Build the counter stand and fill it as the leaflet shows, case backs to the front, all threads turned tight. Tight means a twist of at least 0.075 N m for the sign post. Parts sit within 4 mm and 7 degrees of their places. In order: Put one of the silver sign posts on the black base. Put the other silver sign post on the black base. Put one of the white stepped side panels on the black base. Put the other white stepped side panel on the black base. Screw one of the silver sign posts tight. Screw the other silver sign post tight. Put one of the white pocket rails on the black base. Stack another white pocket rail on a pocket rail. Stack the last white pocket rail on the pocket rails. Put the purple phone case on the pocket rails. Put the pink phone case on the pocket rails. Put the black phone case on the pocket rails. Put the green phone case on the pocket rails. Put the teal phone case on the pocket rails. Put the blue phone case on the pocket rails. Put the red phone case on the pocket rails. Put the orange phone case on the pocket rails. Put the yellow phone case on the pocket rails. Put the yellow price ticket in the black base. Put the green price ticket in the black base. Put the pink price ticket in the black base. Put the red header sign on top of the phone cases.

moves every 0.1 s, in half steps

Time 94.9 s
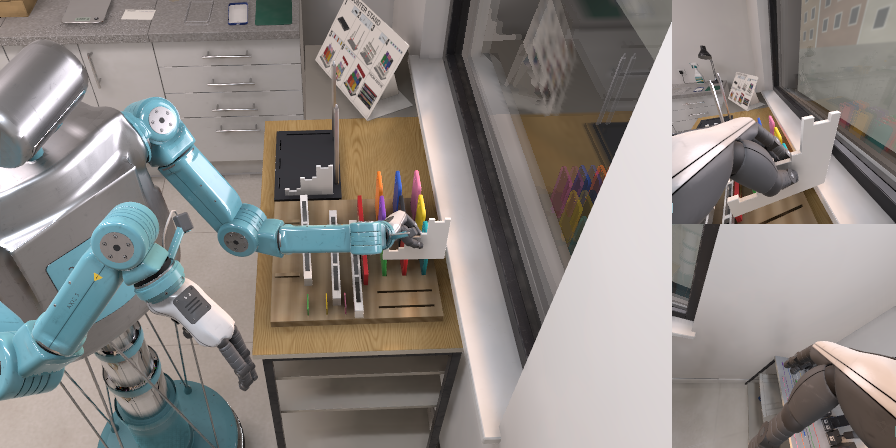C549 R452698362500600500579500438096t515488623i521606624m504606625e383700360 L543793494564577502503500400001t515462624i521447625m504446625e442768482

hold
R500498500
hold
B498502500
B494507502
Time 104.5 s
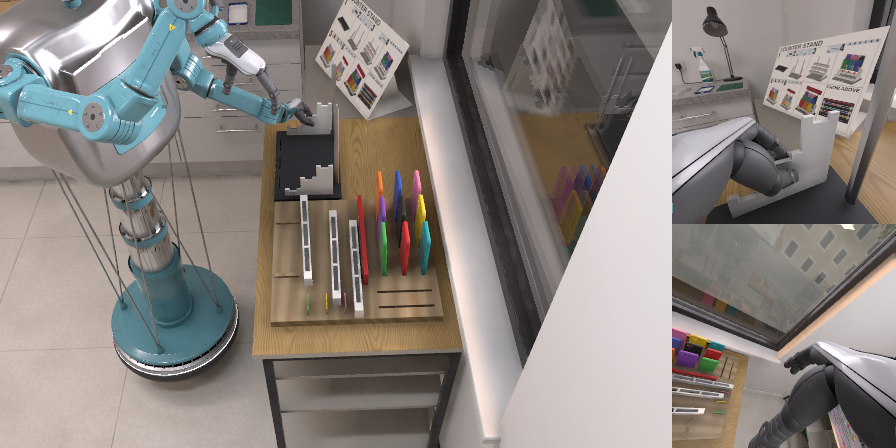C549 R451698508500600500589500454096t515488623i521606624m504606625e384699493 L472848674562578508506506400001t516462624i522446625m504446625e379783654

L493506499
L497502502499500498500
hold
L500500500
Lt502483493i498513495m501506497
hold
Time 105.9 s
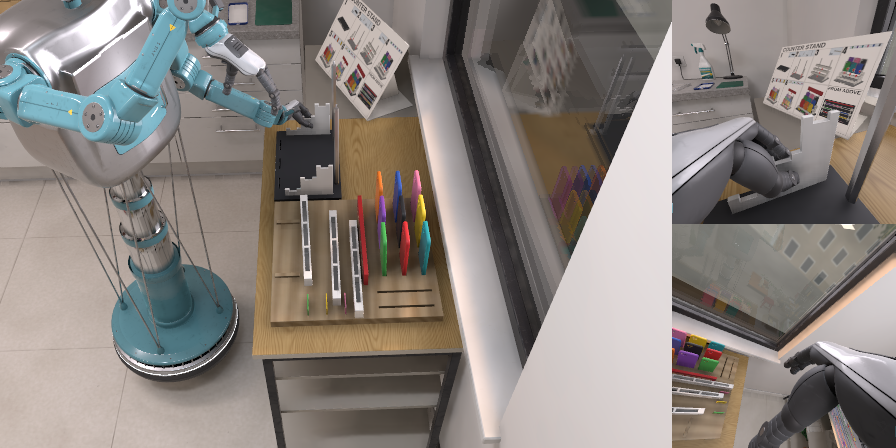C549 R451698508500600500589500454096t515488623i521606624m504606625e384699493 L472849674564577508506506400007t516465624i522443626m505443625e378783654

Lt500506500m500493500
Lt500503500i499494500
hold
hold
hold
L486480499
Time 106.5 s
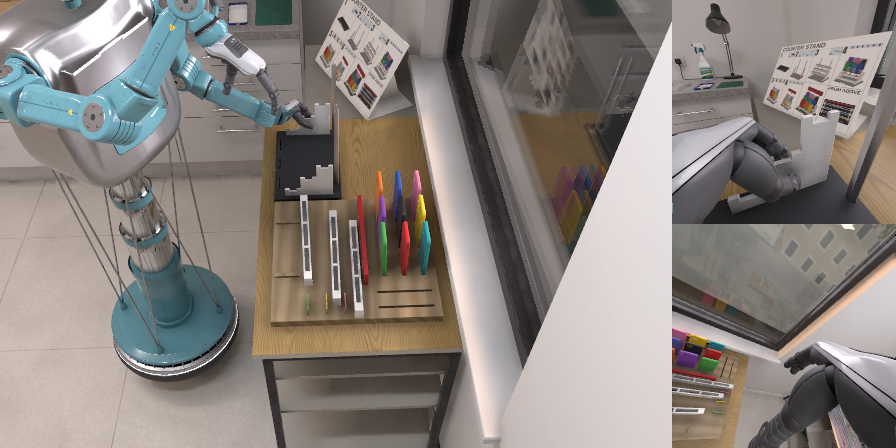C549 R451698508500600500589500454096t515488623i521606624m504606625e384699493 L472849674564577508506506400018t516469624i521436626m505437625e378783654

L469460497
L457446497e446490535
L451438495e446486544
L449426494e441484538
L449418494e438482525
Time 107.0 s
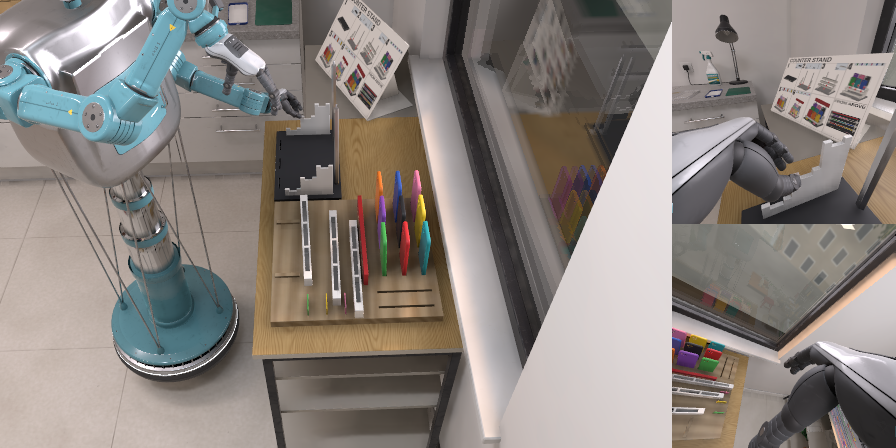C549 R451698508500600500589500454096t515488623i521606624m504606625e384699493 L461835673564577508506506400018t516469624i521436626m505437625e364781662

L458428494e451484518
L470448496e471486523
L486472499e489490517
hold
hold
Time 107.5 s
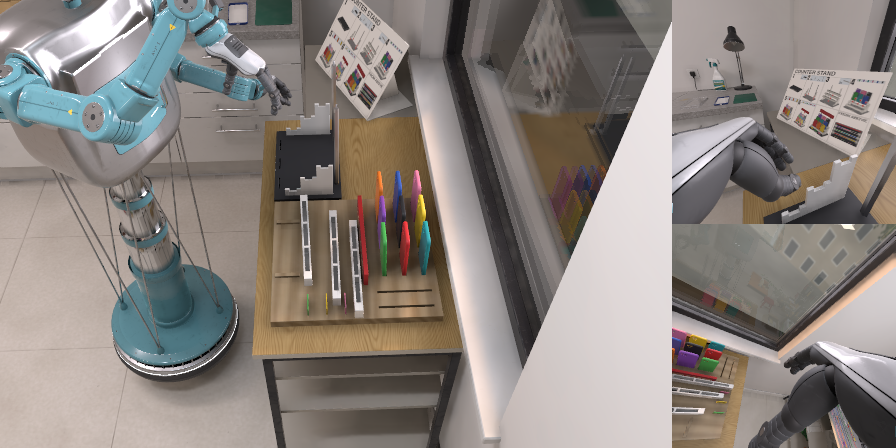C549 R452698508500600500589500454096t515488623i521606624m504606625e384699493 L454823672564577508506505400018t516469624i521436626m505437625e357777666

hold
hold
R500496500 L498496501
R500482500e504490507 L500484500e500484500
R498466501e503474510 L500468500e500466500
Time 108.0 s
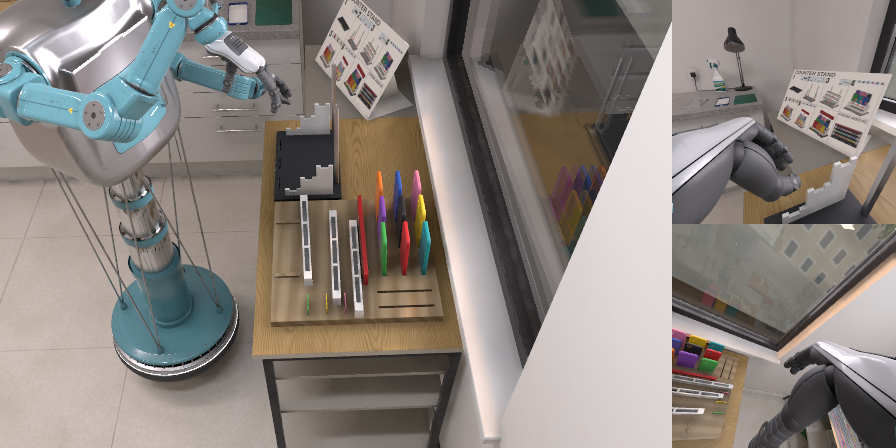C549 R451696508500600500589500454096t515488623i521606624m504606625e384698494 L454822672564577508506506400018t516469624i521436626m505437625e357776666

R498452501e502456508 L500452500e500456500
R500446500e499448507 L500446500e498456501
R502448499e499452507 L500448500e498458501
R502456499e500458504 L500456500e500458500
R500460500e499462503 L500460500e500458500
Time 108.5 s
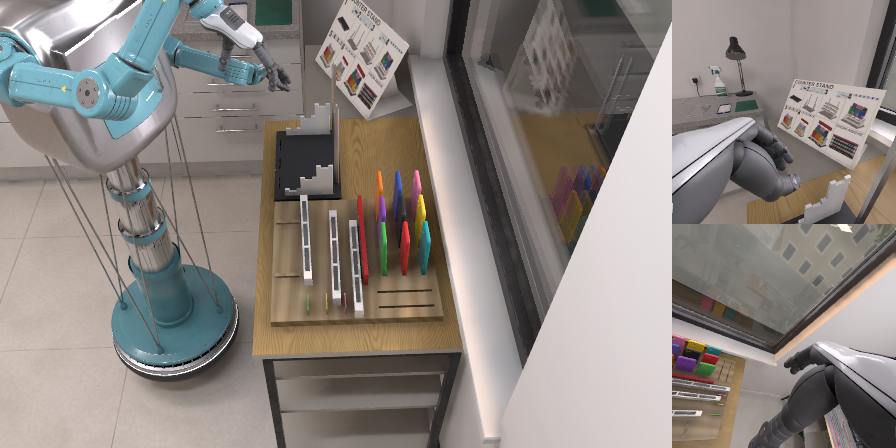C549 R451682508500600500589500454096t515488623i521606624m504606625e384686496 L454808672564577508506506400018t516469624i521436626m505437625e357765666

R500464500e500464500 L500464500e500458500
R500474500e499472498 L500474500e502462499
hold
hold
L500500500
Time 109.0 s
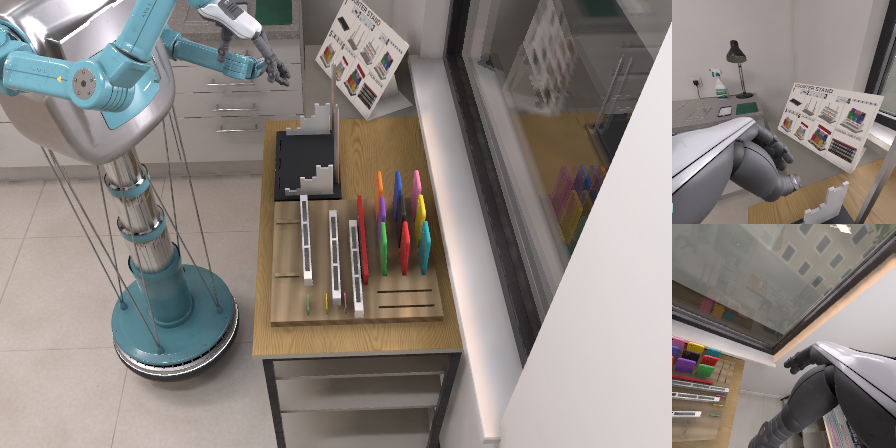C549 R451678508500600500589500454096t515488623i521606624m504606625e384681496 L454803672564577508506506400018t516469624i521436626m505437625e357758666

hold
hold
L509490500499508494500t499502501i500499500m500499500
L521480497498516488500t499507501i500494500m500493500
L533470498496524481500i500493500
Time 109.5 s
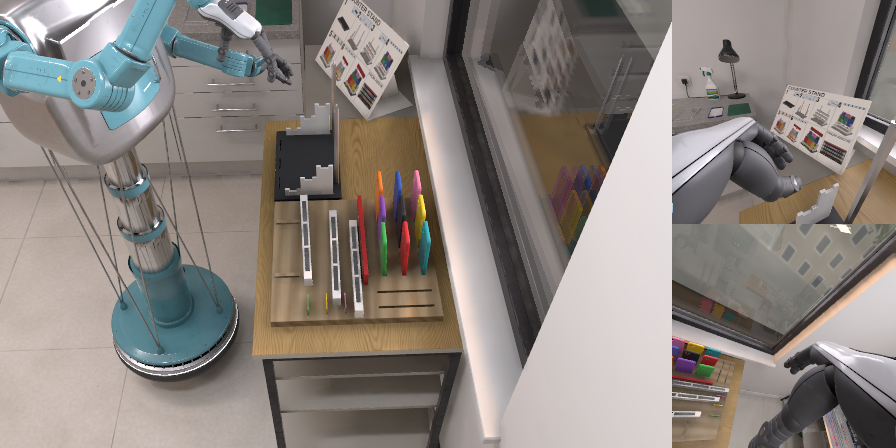C549 R451678508500600500589500454096t515488623i521606624m504606625e384681496 L457800671568573502498505400025t515473625i521433626m504433625e356757668

L542462497494528481500t500505500i500495500
L554452495490530490500e521470559
L563444495488532502500e546464570
L565446494486528517500e568462570
L562454493487522526500e582462562
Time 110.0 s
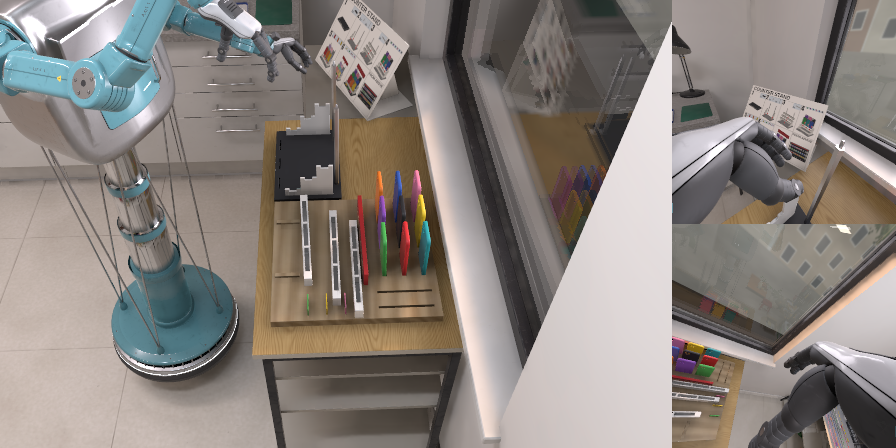C549 R451678508500600500589500454096t515488623i521606624m504606625e384681496 L470789669568571479475496403031t515476625i521430626m504430625e365750683

L555464492491518533500
L547476494493514536500
R500500500 L543482495494510538500
L540486494494506538500
L536486494495506540500
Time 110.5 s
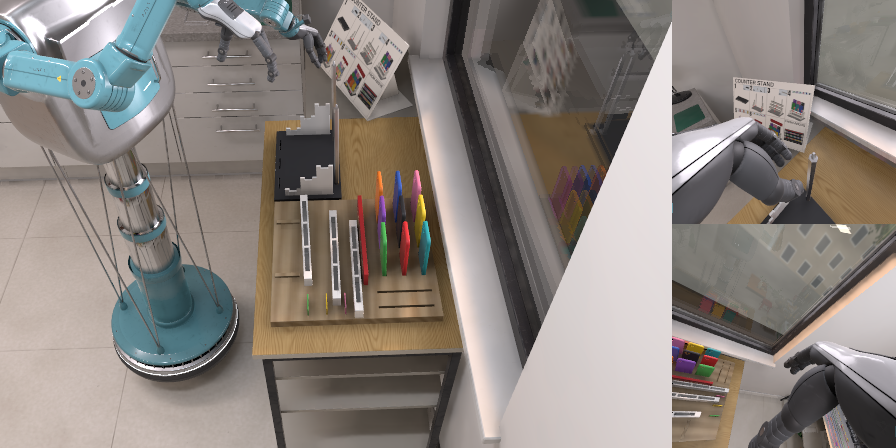C549 R451678508500600500589500454096t515488623i521606624m504606625e384681496 L483783667537587467469478408031t515476625i521430626m504430625e388741690

L534488495495506540500
L532488496495506540500
L532488496496504539500
L530490497497504536500
L528492496497504536500
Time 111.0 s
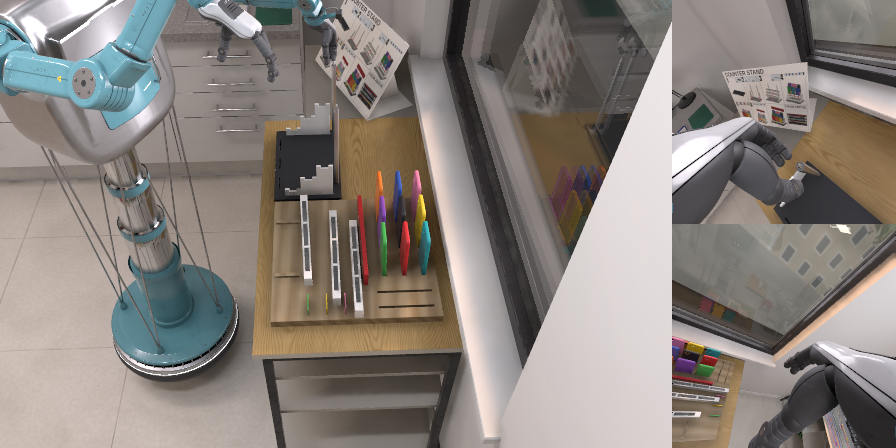C549 R451678508500600500589500454096t515488623i521606624m504606625e384681496 L490780666504592462475464410031t515476625i521430626m504430625e410735685

L523492496498502529500
L517492497498502522500
hold
hold
L500500500
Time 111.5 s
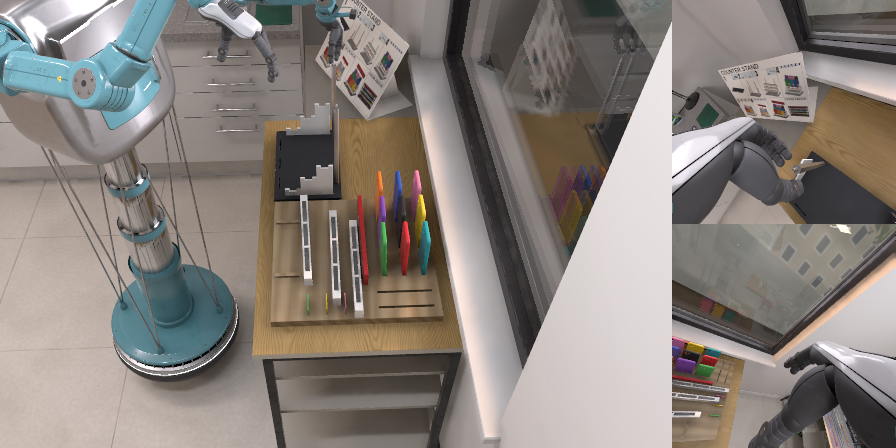C549 R451678508500600500589500454096t515488623i521606624m504606625e384681496 L492779666491591461479460411031t515476625i521430626m504430625e420731680

hold
L502500499500500500500
hold
hold
hold
L500522500t500495500i500505500m500505500
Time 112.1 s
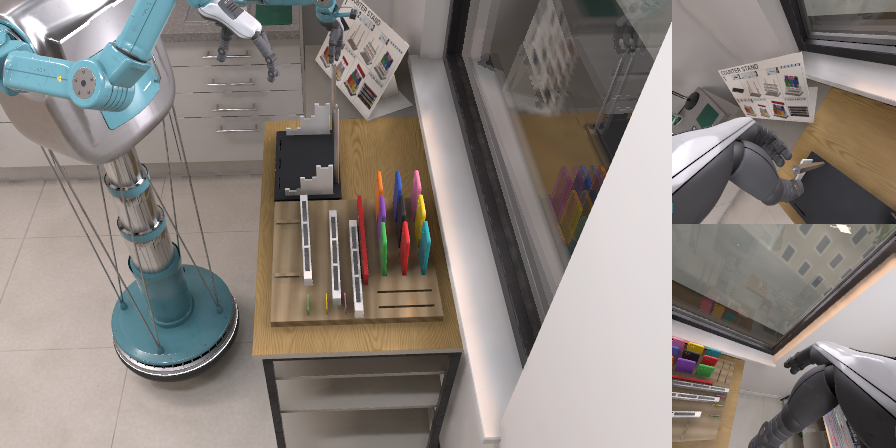C549 R451678508500600500589500454096t515488623i521606624m504606625e384681496 L492779665491592461479460411031t515476625i521430626m504430625e420731679

L502542499t500493499i500504499m500502499
L502550499t500497500i500502500m500502500
L502544499t500497499i500503499m500501499
L500528500t501492498i500506499m500504500
Lt500500499i500501500m499500500
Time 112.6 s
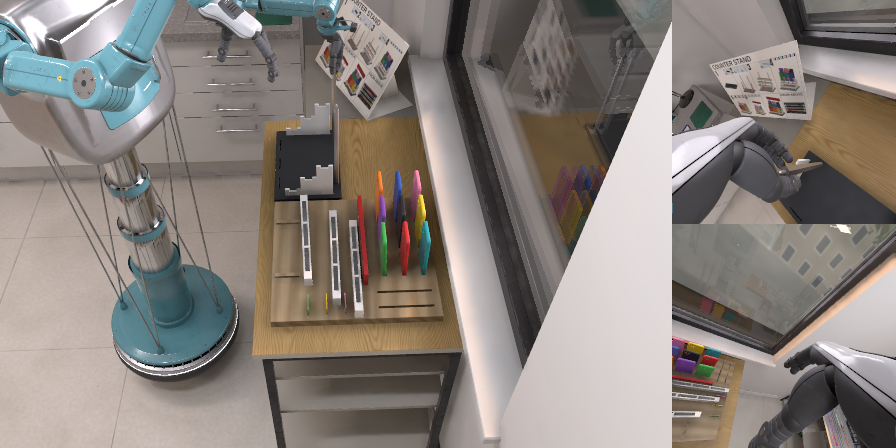C549 R451678508500600500589500454096t515488623i521606624m504606625e384681496 L492789665491591461479460411018t515469624i521437624m505435625e419734677

Lt500495499i500502500m500501500
Lt501490498i500504499m500502499
Lt501489497
Lt501494498i500502499m500501499
Lt501492497i500502499
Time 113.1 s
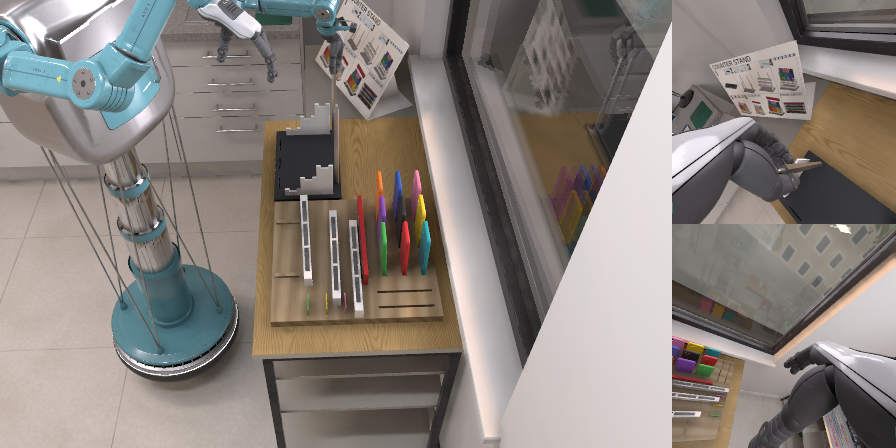C549 R451678508500600500589500454096t515488623i521606624m504606625e384681496 L492789665491592461479460411014t515467623i521440624m504436624e419734677

L502500503500502500500t501492498
Lt501491498i499503499m500502500
L502500503500506500500
L502500503500510500500
L503500505500518500500t501491497i500504499m500501500
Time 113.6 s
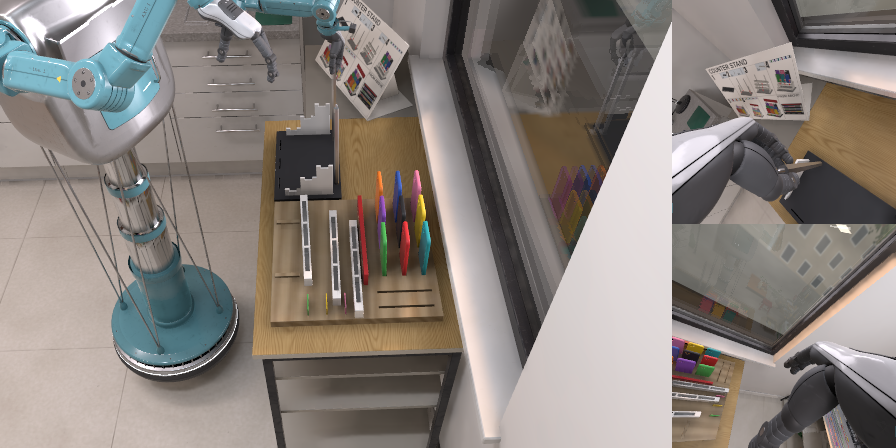C549 R451678508500600500589500454096t515488623i521606624m504606625e384681496 L492789665489591461475460412012t515466623i520440624m504438624e419734677

L503500505500530500500m500501500
L504500503500554500500
L507500501500586500500t501490497
L508500498500608500500
L507500496500616500500t500491498
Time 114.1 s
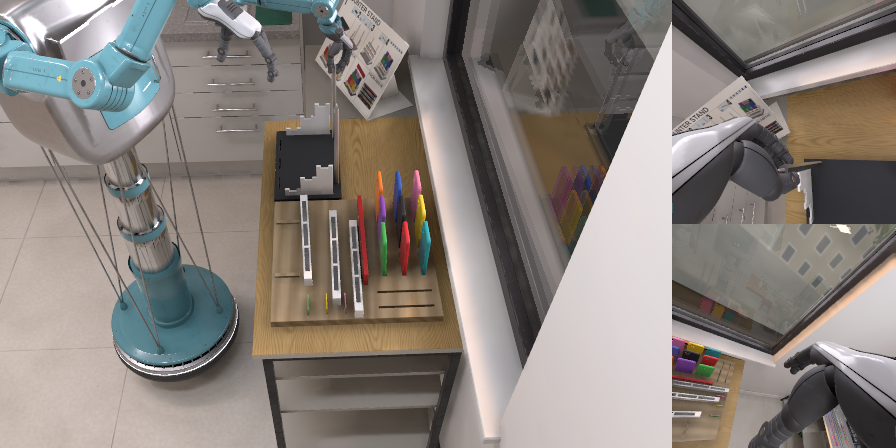C549 R451678508500600500589500454096t515488623i521606624m504606625e384681496 L493789665467591477425459448011t516466623i521440624m504439624e419731681

L506500494500618500500
L503500494500618500500
L502500492500618500500t500490497i500505499m500501500
L500500491500618500500
L498500492500618500500
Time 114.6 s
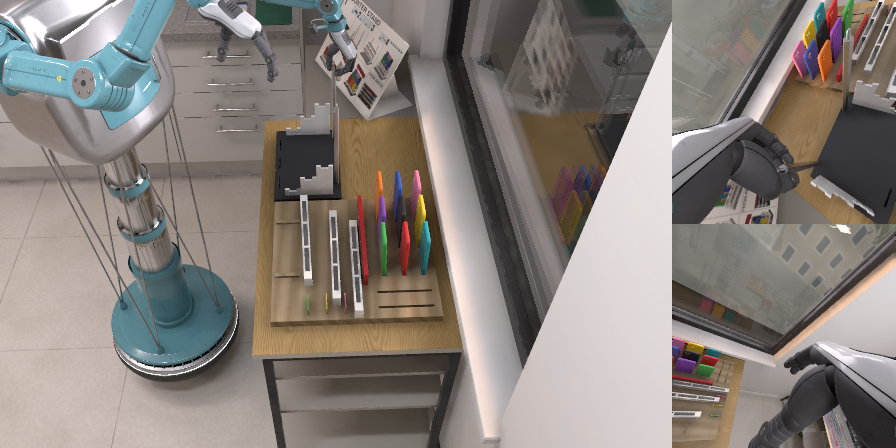C549 R451678508500600500589500454096t515488623i521606624m504606625e384681496 L493789664464591518418459539011t516465623i521440624m504440624e422727681

L496502493500618500500t500491497i500506498m500501500
L493502492500618500500
L492500493500618500500
L491500496501618502500
L490500499501616502500
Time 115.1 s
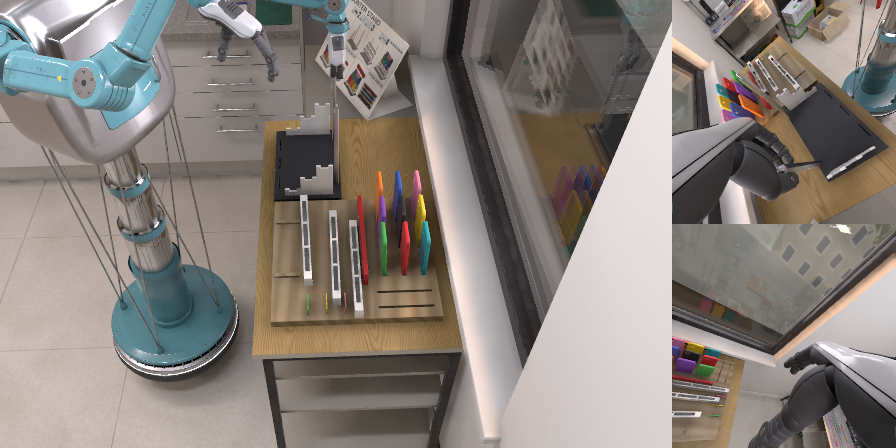C549 R451678508500600500589500454096t515488623i521606624m504606625e384681496 L492789664494591540484459590010t515465623i521440624m504440624e426725678

L491500500501616502500
L489500501501618502500
L490500503500618500500t501490497
L492500507500618500500
L494500506502618499500
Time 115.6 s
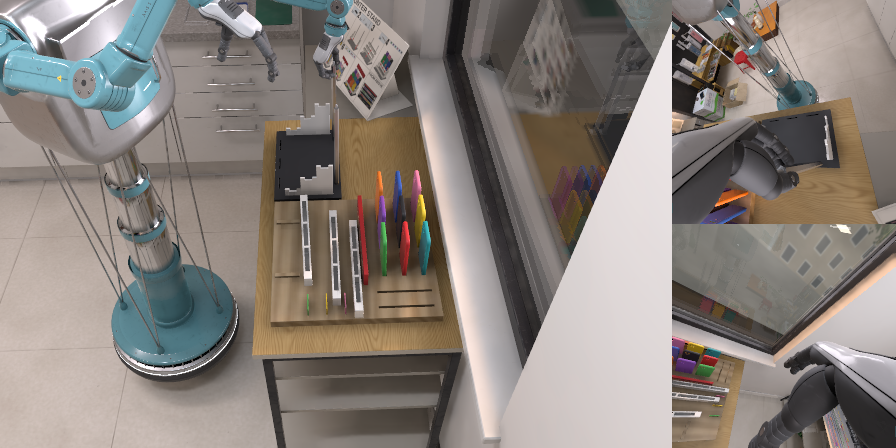C549 R451678508500600500589500454096t515488623i521606624m504606625e384681496 L492789665534591522576459551009t515465623i521442624m504440624e429723675

L495500507503618501500i499504499
L496500505503592501500
L497500502500546500500
L496500500500514500500
L497500499
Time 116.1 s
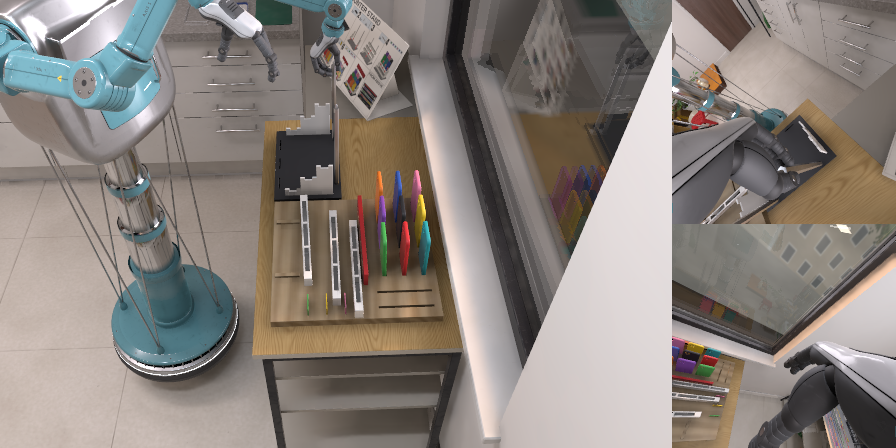C549 R452678508500600500589500454096t515488623i521606624m504606625e384681496 L492789665541591502591459505009t516465623i521442624m504440624e429722677

hold
Lt499492498i500502500
L496500500502498499500t500497499i500501500
L495500498500494500500t500501500i500499500m500499500
L496500497500488500500t500501500m500498500
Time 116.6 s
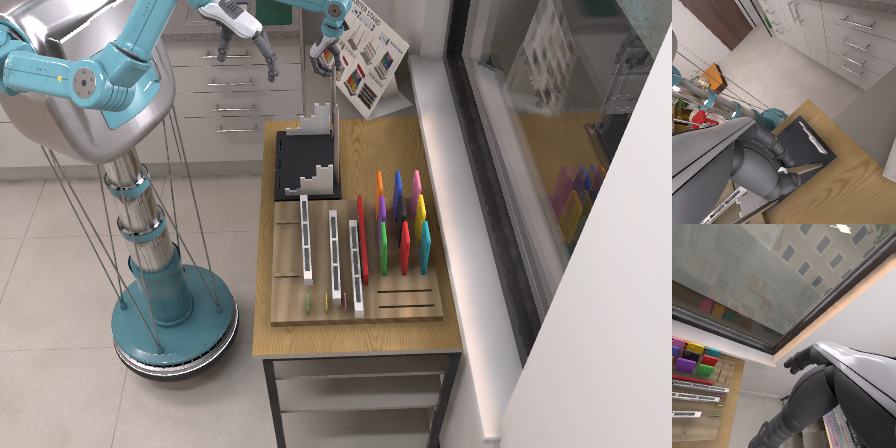C549 R452678508500600500589500454096t515488623i521606624m504606625e384681496 L491789665540592503591460508012t517468624i521442624m504440624e429722677

L498500497500476500500t500500499i500497500
L500500496501440497500t500499499i500498500
L502500492501404497500i500499500
L504500491500384500500i500501500
L505500493500380500500t500498500i500501500e500504500
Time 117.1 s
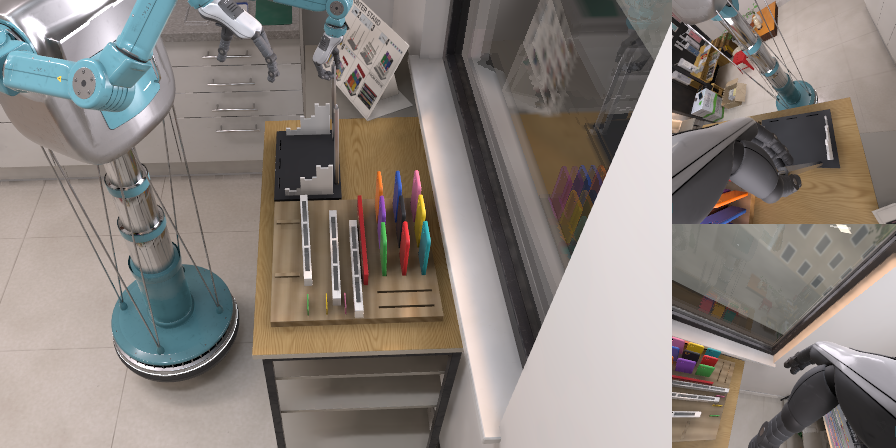C549 R451678508500600500589500454096t515488623i521606624m504606625e384681496 L492790664532591526570459558016t516470624i521440624m504438624e429724675

L507500496500380500500t500497500
L510498497500380500500
L511498499499378498500
L511500499499380498500
L510500501499380498500t501498499
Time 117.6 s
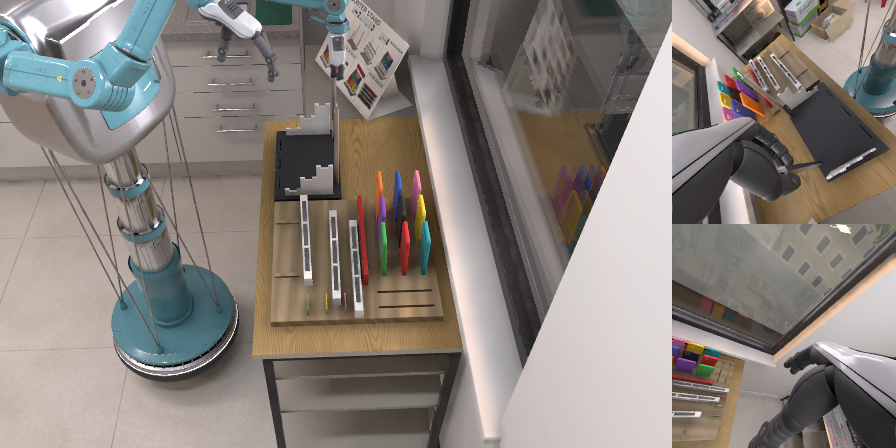C549 R451678508500600500589500454096t515488623i521606624m504606625e384681496 L492790664488591539472459587014t516468624i521440624m504438624e426725678

L509500504500380500500
L508500507500380500500
L509500509499380498500
L506500510499378498500
L503500510498378501500
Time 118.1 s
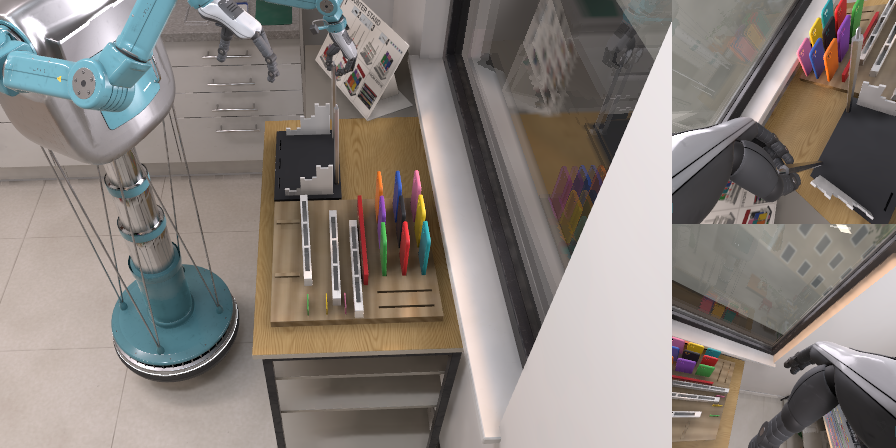C549 R451678508500600500589500454096t515488623i521606624m504606625e384681496 L493790664461591512412460526014t516468623i521440624m504438624e422727682

L500500509498380501500
L498500508500380500500
L498500508502378499500i499501499
L496500509500378500500
L495500507500380500500e500516484
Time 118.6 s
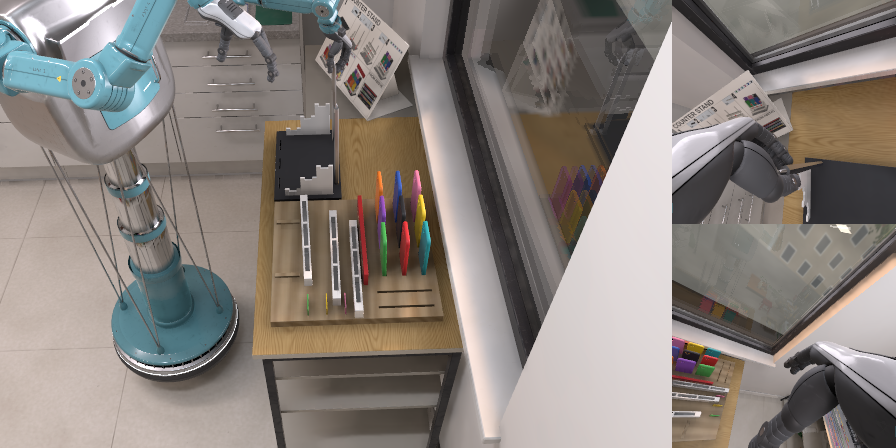C549 R451678508500600500589500454096t515488623i521606624m504606625e384681496 L493790665475591468443459429015t516469624i520440623m504438624e419731681

L494500506500388500500i500501500e503516480
L495500503500426500500e503510485
Lt502496499
Li501500500
L503500501500500500500t502495499
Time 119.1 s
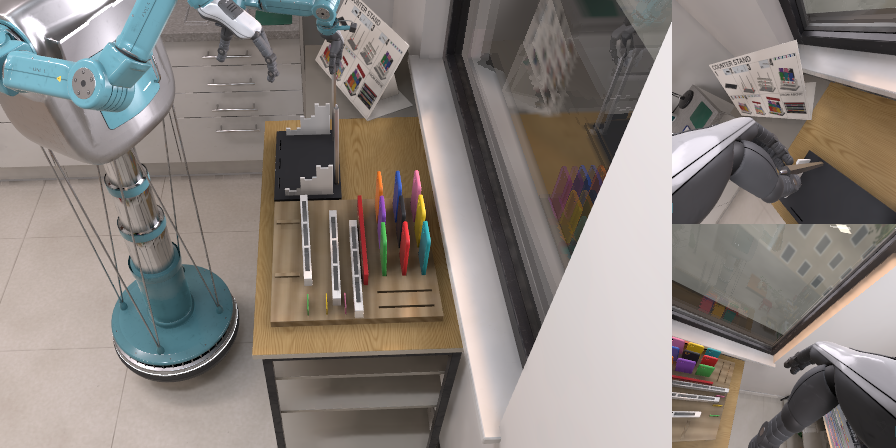C549 R451678508500600500589500454096t515488623i521606624m504606625e384681496 L492790665491591461479460411015t516470624i521441624m504438624e419733678

hold
hold
Lt500500501i500499502m500502502
Lt499502501
Li500501501m500503501
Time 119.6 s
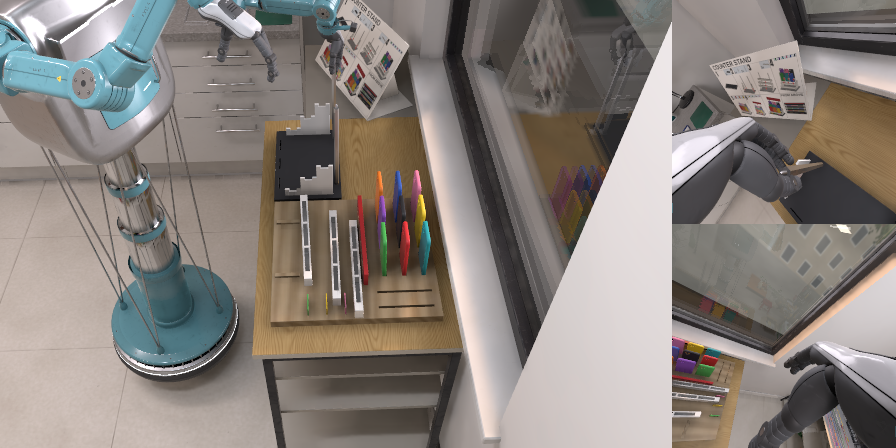C549 R451678508500600500589500454096t515488623i521606624m504606625e384681496 L492789666491592461479460411017t515471625i521440625m504440626e419733678

Li500504500m500506500
Li500505500m500506500
Li500505500m500506500
Lt500497500i500502500
Lt501492499i500502499m500501499
Lt501487497i500505497m500501498
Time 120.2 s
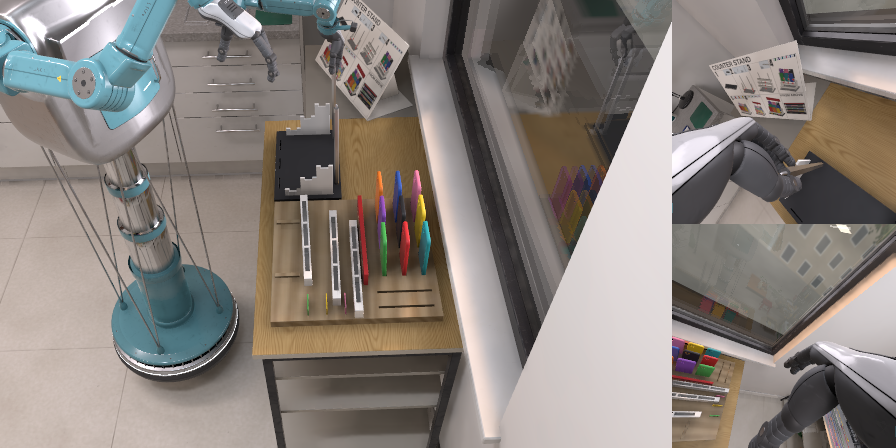C549 R451678508500600500589500454096t515488623i521606624m504606625e384681496 L492789666491591461478460411011t515471625i521443626m504447626e419733678

Lt502485496i499508497m500502498
Lt502488496i499508497
L501500502500502500500t501491498
L501500502500506500500t502490497
L501500502498510501500t502491498
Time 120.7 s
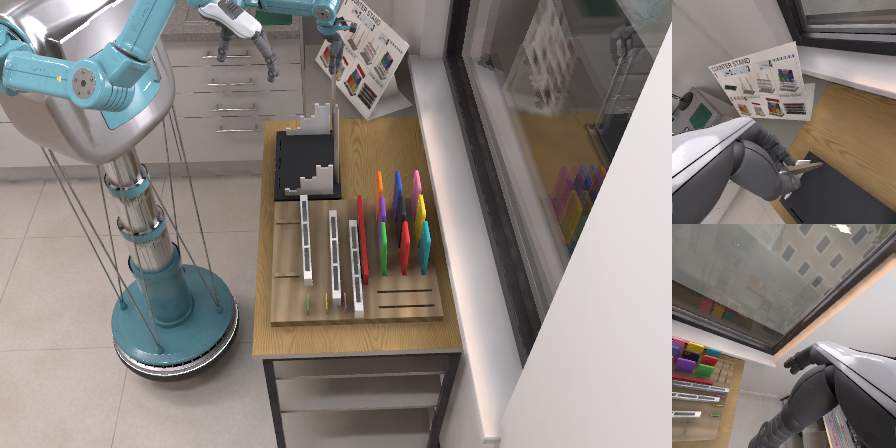C549 R451678508500600500589500454096t515488623i521606624m504606625e384681496 L492789665490592461477460411008t514469624i521443625m504448624e419733678

L501500502498516501500t502489497
L503500501500526500500t501488497i500509497
L503500498500548500500
L507500496500580500500t501487497i499510497
L508500493498604501500
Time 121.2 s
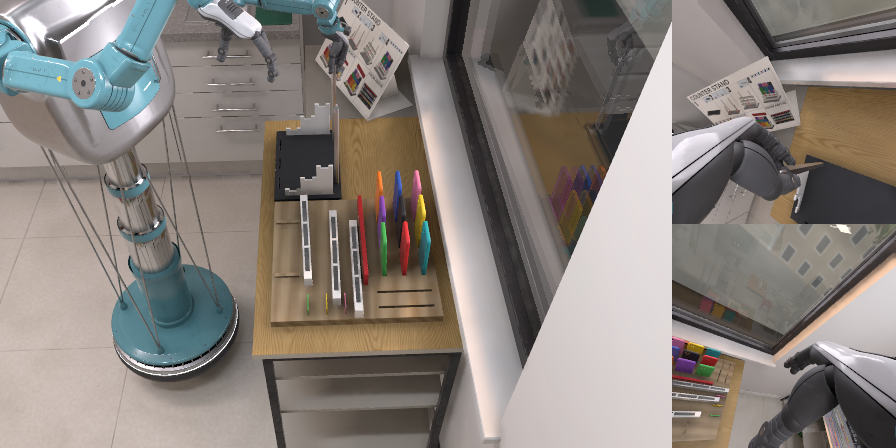C549 R451678508500600500589500454096t515488623i521606624m504606625e384681496 L493789665477592468446460426008t515468624i521443626m504448624e419731680

L505500493498616501500t501487496
L504502491500618500500
L501502490500618500500m500502500
L499502489501618502500
L497502490501618502500
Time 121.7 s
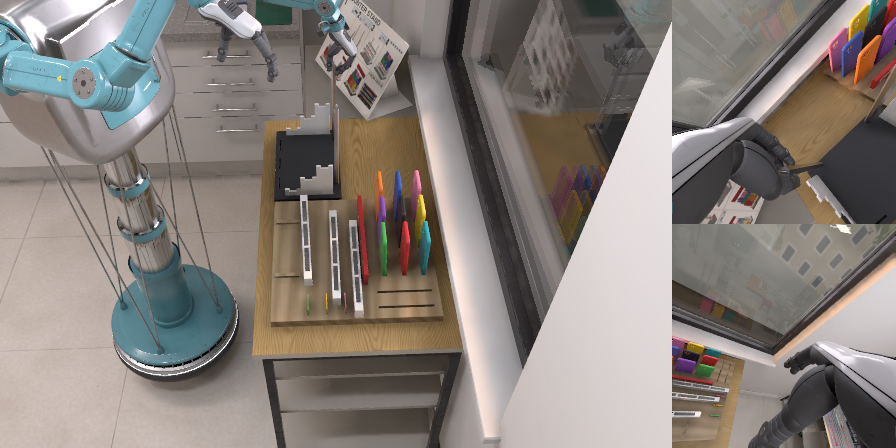C549 R451678508500600500589500454096t515488623i521606624m504606625e384681496 L493789664460592500408460500007t515468624i520443626m504448624e421727682

L495502491501618502500
L492500493501618502500
L490500494501618502500
L489502497501620502500
L487502498501620502500
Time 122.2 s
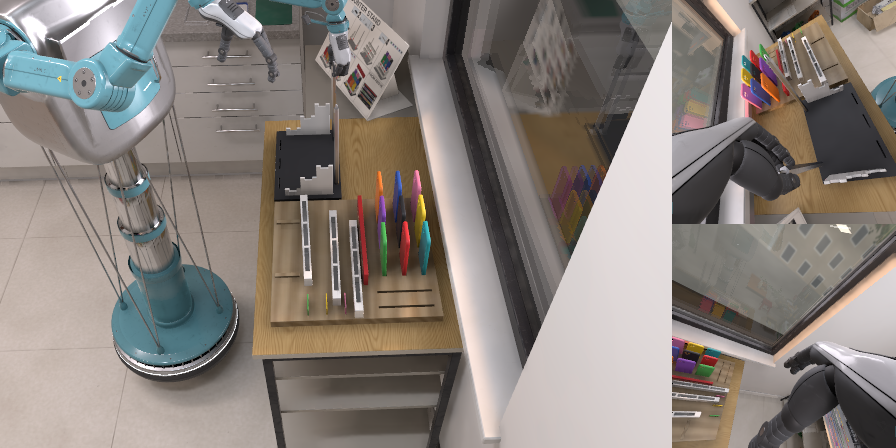C549 R452678508500600500589500454096t515488623i521606624m504606625e384681496 L493789664485592537464460584007t515468624i520443626m504448625e425725679

L488500500503618501500
L488500502503618501500
L488500507503618501500i500512495m500501499
L489500509503618501500t501489497i500510496
L491500509502618499500t502487496i500511495
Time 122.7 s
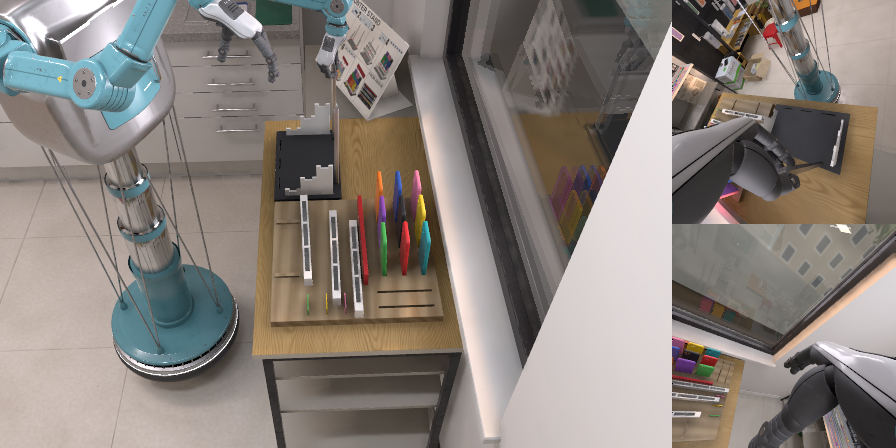C549 R452678508500600500589500454096t515488623i521606624m504606625e384681496 L492790664525592532556460573007t514468624i521444625m504448624e428723676

L492500511502618499500
L495500512502618499500i499511496
L498500513502600499500
L498498508502558499500
hold
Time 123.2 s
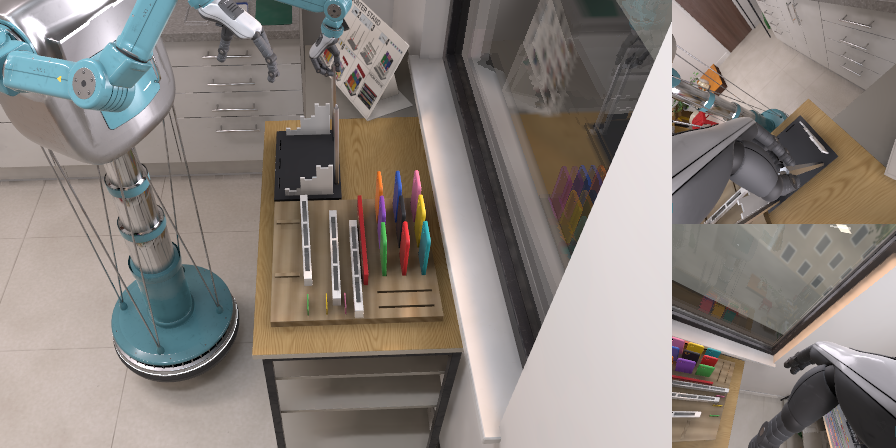C549 R452678508500600500589500454096t515488623i521606624m504606625e384681496 L491790664540592500591460503008t514469624i521444625m504449624e429722677

hold
hold
Lt502488497i500509497
L501500502502496499500t501495499i500504499
L501500502502488499500t500501500i500499500m500499500
L501500502501476497500t500501500
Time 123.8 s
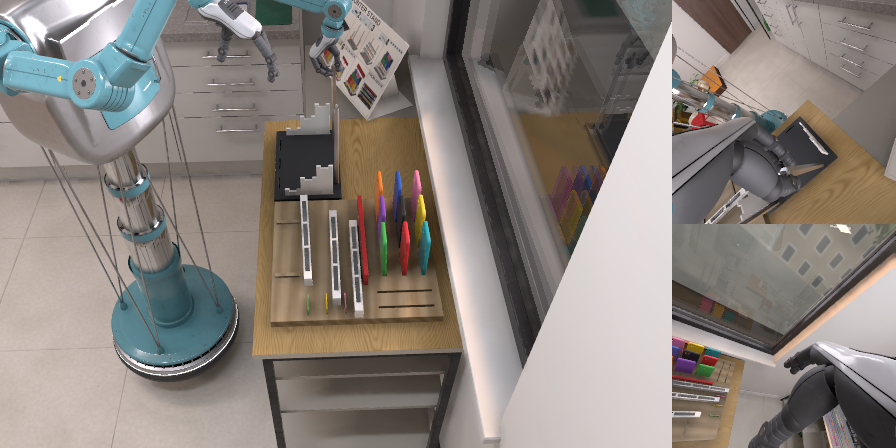C549 R451678508500600500589500454096t515488623i521606624m504606625e384681496 L491790664540592502592460505009t514470624i521443626m504449624e429722676

L502500499501442497500t500501500i500498500m500498500
L504500495502408499500t501501500i500497500m500497500
L505500493502388499500t501503500i500495500m500494500
L508500493499384498500t501504500i500494500m500489501
L509500495499386498500t501502500i500495500m500487501
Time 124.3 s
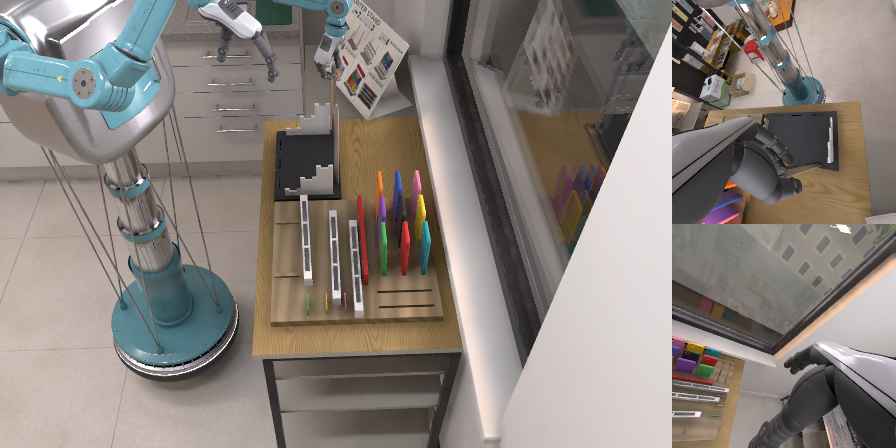C549 R451678508500600500589500454096t515488623i521606624m504606625e384681496 L492790664524591533555459573022t514475625i521437625m504439625e429724675

L509500495500386500500t501498500m500492501e493502508
L509500495500386500500t501496500m500498500
L510500497499386498500m500502500
L510500501499386498500
L509498504499388498500
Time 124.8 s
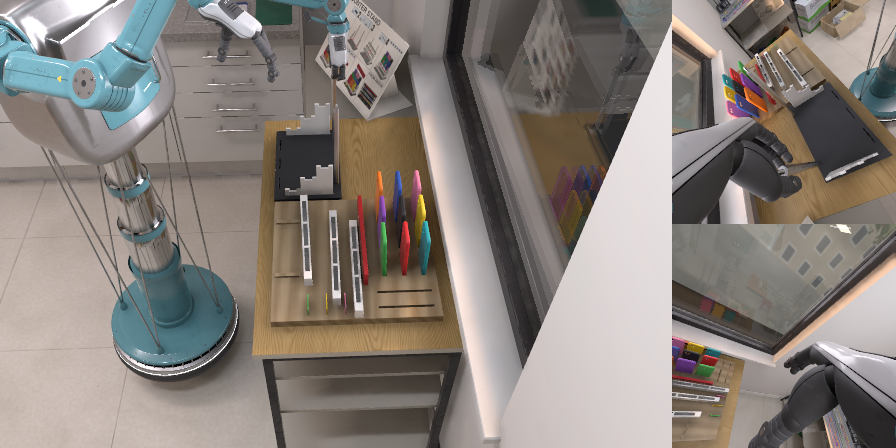C549 R451678508500600500589500454096t515488623i521606624m504606625e384681496 L492790664485591538466459585021t515471625i521435625m504435625e426725678

L507498505500388500500
L507500505498386501500
L506500506497386499500
L505500509499386498500
L503500510500386500500
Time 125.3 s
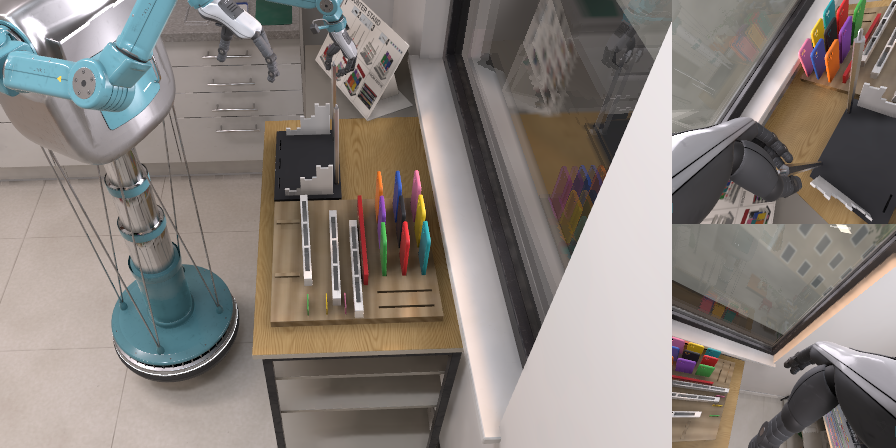C549 R451678508500600500589500454096t515488623i521606624m504606625e384681496 L493789665460592507410460516021t515471625i521435625m504435625e421726682

L500500509500386500500
L499500507500386500500
L498500508500394500500
L498502505500432500500
L500502500500472500500
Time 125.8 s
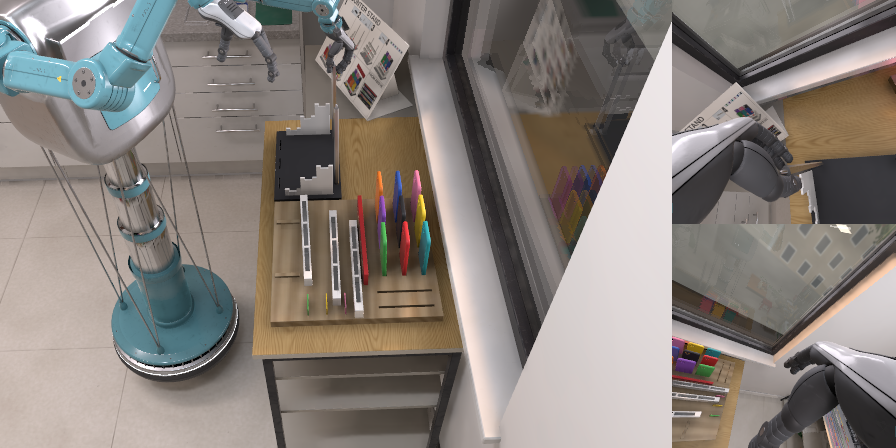C549 R451678508500600500589500454096t515488623i521606624m504606625e384681496 L493790665468591476426460446021t515471625i521435625m504435625e419729682

L499500498
hold
hold
Lt500495500i500505500m500505500
hold
Lt500495500i500505500m500505500
